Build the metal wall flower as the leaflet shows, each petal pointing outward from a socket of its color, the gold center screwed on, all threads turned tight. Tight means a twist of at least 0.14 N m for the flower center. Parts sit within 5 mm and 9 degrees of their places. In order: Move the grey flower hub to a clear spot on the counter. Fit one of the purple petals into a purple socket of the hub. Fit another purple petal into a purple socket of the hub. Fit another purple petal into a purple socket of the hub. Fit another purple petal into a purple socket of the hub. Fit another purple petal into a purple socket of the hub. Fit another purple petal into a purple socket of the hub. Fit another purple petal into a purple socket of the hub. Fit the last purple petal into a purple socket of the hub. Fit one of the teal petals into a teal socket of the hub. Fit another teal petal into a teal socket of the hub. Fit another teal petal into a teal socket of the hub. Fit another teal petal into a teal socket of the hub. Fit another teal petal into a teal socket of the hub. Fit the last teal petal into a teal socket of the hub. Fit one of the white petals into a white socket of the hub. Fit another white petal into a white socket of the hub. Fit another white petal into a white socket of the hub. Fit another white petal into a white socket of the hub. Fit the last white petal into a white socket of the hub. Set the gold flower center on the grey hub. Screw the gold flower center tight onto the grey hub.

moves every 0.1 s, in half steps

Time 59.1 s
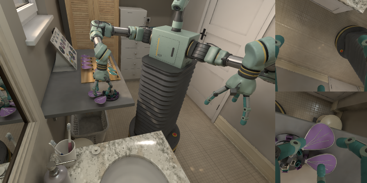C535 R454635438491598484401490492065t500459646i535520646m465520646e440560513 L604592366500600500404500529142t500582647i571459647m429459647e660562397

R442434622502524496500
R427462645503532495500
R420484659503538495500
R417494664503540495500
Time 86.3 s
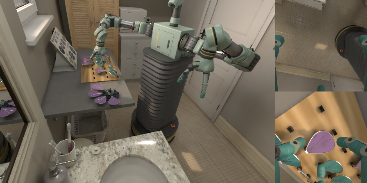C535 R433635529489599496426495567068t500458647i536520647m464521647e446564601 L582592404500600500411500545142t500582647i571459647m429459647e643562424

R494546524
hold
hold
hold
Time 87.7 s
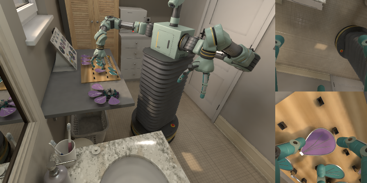C535 R432641532490599497426495567068t500458647i536520647m464521647e446567602 L582592404500600500411500545142t500582647i571459647m429459647e643562424

R500526500500500503500
R500534500
R498532501
R498526501
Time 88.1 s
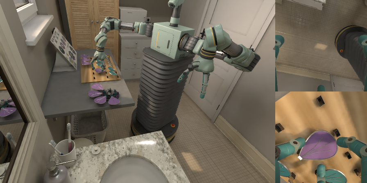C535 R432645531489599497426494567068t500458647i536520647m464521647e445570602 L582592404500600500411500545142t500582647i571459647m429459647e643562424

R498518501
hold
hold
hold
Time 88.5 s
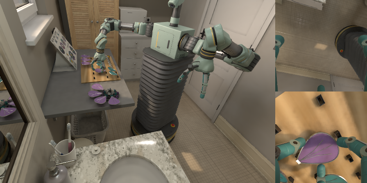C535 R432648531489599497426494567068t500458647i536520647m464521647e445571601 L582592404500600500411500545142t500582647i571459647m429459647e643562424

Rt500504500i496498500m504498500
Rt500505500
Rt500505500i495498500m504497500
Rt500499500i495498500m499500500
Rt500504499i495497499m505497499
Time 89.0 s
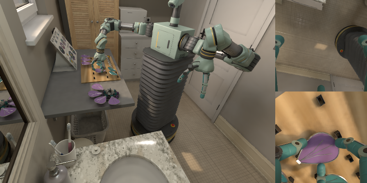C535 R432648531489599497426494567061t500462647i533519647m466520647e445571601 L582592404500600500411500545142t500582647i571459647m429459647e643562424

Rt500506498i494496498m508495498
Rt500507499i493496498
Rt500506499i494497498m507496498
Ri492496498m508496498
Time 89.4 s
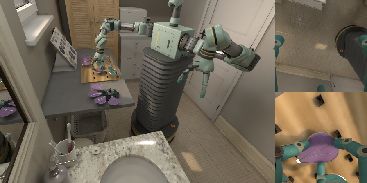C535 R432648531489599497426494567053t500468645i531517646m469518646e445571601 L582592404500600500411500545142t500582647i571459647m429459647e643562424

Rt500504499i491496498m509495498
Rt500505499i490495497m510494498
Rt500506499i489494497m511494497
Rt500507498i488494496m512493496
Rt500508498i486493496m513493496
R503498503498500507500i485492495m514492495
R505492503496500511500
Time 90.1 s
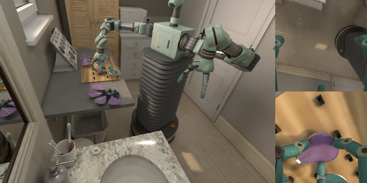C535 R432647531487599496426493567052t500468646i530517646m469517646e445571601 L582592404500600500411500545142t500582647i571459647m429459647e643562424

R505486503495500512500
R505482503
R503474503
R503466503
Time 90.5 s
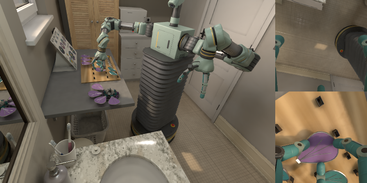C535 R432645532483598495426491567052t500467646i530516646m469517646e446570603 L582592404500600500411500545142t500582647i571459647m429459647e643562424

R501452502
R501438502
R502418499502504499500
R502404490500514497500
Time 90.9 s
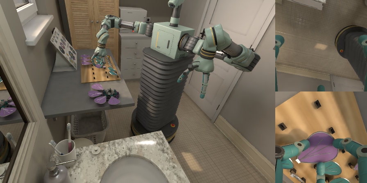C535 R432635531483598495427491567052t500467646i530516646m469517646e446566604 L582592404500600500411500545142t500582647i571459647m429459647e643562424

R503406458500542494500
R500420421499570493500
R498446385499594493500
R503470365500606494500
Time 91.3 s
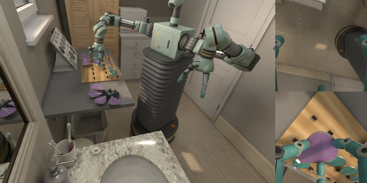C535 R432624519486599500455493589052t500467646i530516646m469517646e446559593 L582592404500600500411500545142t500582647i571459647m429459647e643562424

R521488363502610496500
R548494369504612499500
R582496381504612502500
R611500393504612505500
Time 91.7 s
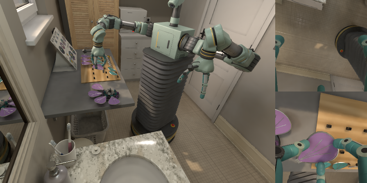C535 R439623499490599510513491599052t500467646i530516646m469517646e449559566 L582592403500600500411500545142t500582647i571459647m429459647e643562424

R620516404505608506500
R612534416505596509500
R581558438505570506500
R547572462502544506500
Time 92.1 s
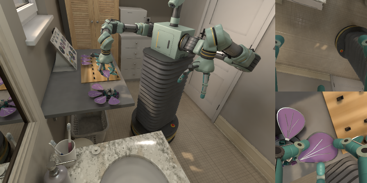C535 R455629486493598517558490581052t500467646i530516646m469517646e456564548 L582592403500600500411500545142t500582647i571459647m429459647e643562424

R521574485
R507564496
R503542500
R501522502
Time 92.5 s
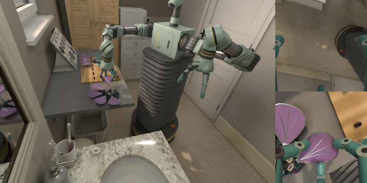C535 R457639485493598518563490577052t500467646i530516646m469517646e457571544 L581592404500600500411500545142t500582647i571459647m429459647e643562424

R501508502499500498500
hold
hold
hold
hold
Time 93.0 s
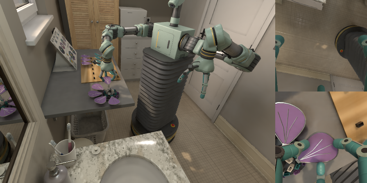C535 R457640484494598518563490577052t500467646i530516646m469517646e457572544 L582592404500600500411500545142t500582647i571459647m429459647e643562424

R501496504
R501500504
R501508507498502501500
R501516507
R501520507
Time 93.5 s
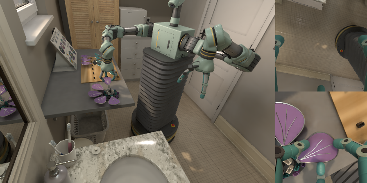C535 R457641485494598517563491577052t500467646i530516646m469517646e457573545 L582592404500600500411500545142t500582647i571459647m429459647e643562424

R500518506
R501514504
R500512503
R500510503
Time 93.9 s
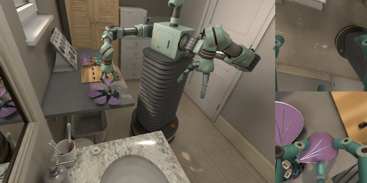C535 R457644485494598517564491577052t500467646i530516646m469517646e457575545 L582592404500600500411500545142t500582647i571459647m429459647e643562424

R500508503
hold
hold
hold
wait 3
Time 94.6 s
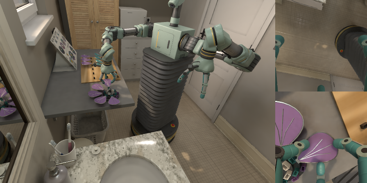C535 R457645485494598517564491577052t500467646i530516646m469517646e457576545 L582592404500600500411500545142t500582647i571459647m429459647e643562424

R502498506
hold
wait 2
R501502504
R501508504
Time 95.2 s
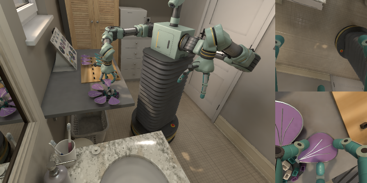C535 R457645485494598517564491577052t500467646i530516646m469516646e457576545 L582592404500600500411500545142t500582647i571459647m429459647e643562424

R501510504
R501510504i486493495
Rt500506498i491496497m511496497
Rt500498500i499501500m503501500
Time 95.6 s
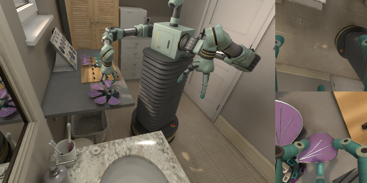C535 R457647485494598517564491577052t500467646i530516646m469516646e457577545 L582592403500600500411500545142t500582647i571459647m429459647e643562424

Rt500494500i505504500m497504500
R500498503t500493501m495504501
R500498503
hold
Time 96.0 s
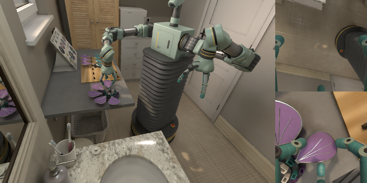C535 R457647485494598517564491577064t500460647i534520646m465520647e457577545 L582592404500600500411500545142t500582647i571459647m429459647e643562424

Rt500499500m499501500
R501494502
R503480500
R502458499
R497432503
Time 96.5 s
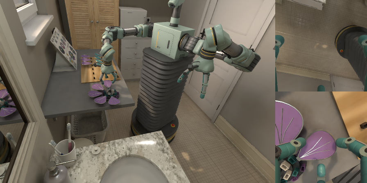C535 R457644485494598517564491577065t500459647i534520646m465521647e457576545 L582592404500600500411500545142t500582647i571459647m429459647e643562424

R489414512500496500500
R470404536499486498500
R453408565499470496500t500499500i502501500m499500500e470444566
R428432597498450494500e457454600
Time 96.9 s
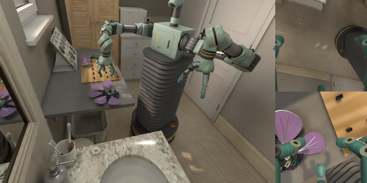C535 R452630490493598516556491582066t500459647i535520646m464521647e455567550 L582592403500600500411500545142t500582647i571459647m429459647e643562424

R409458621496432493500
R395482636495420491500
R390492642495414491500
R392496644496412493500
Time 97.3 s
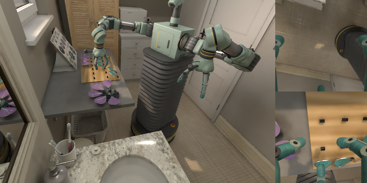C535 R436627510492599510518492598067t500458647i536521646m464520647e447562571 L582592404500600500411500545142t500582647i571459647m429459647e643562424

R392496644498412494500
R392496644496412495500
R389496644497412497500
R389498644496412498500
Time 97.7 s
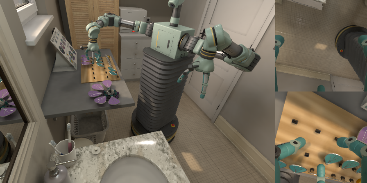C535 R419627532491600504471494596067t500458647i536521646m464520647e446560594 L582592404500600500411500545142t500582647i571459647m429459647e643562424

R390500642497412500500
R395508638497418503500
R400520629497426503500
R415540610498446504500
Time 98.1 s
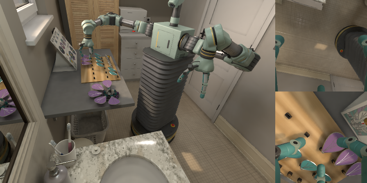C535 R403629553490599498434495575067t500458647i536521646m464520647e448562611 L582592404500600500411500545142t500582647i571459647m429459647e643562424

R433556587500464503500
R455564558
R472562535
R486544517
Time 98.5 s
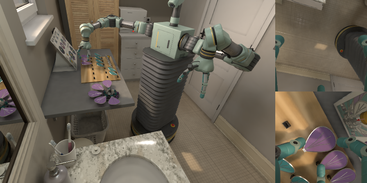C535 R395638562490599497426494567067t500458647i536521646m464520647e448567615 L581592404500600500411500545142t500582647i571459647m429459647e643562424

hold
hold
R501500502
hold
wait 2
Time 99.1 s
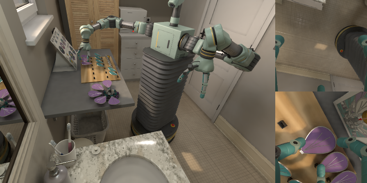C535 R395641562489599497426494567067t500458647i536521646m464520647e448568615 L582592404500600500411500545142t500582647i571459647m429459647e643562424

hold
R503498497
hold
hold
hold
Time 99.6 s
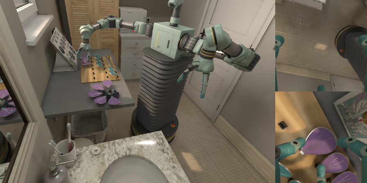C535 R395641562489599497426494567067t500458647i536521646m464520647e448568615 L582592404500600500411500545142t500582647i571459647m429459647e643562424

hold
R500512500500498500500
R497528500
R496536498
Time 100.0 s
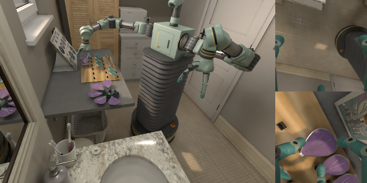C535 R394643562489599497426494566067t500458647i536521646m464520647e448569614 L582592404500600500411500545142t500582647i571459647m429459647e643562424

R497534500
R498526501
R500516500
R501508502
